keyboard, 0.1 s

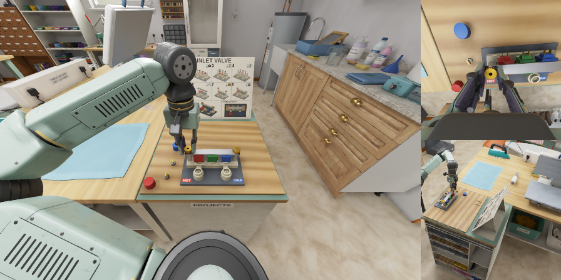R -73 327 317, 0 100 0, 100 0 -8, 23. Base. Head 0 43. Camera 435, 0 68 73, 100 0 0

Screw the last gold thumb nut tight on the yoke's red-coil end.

> e6 x23
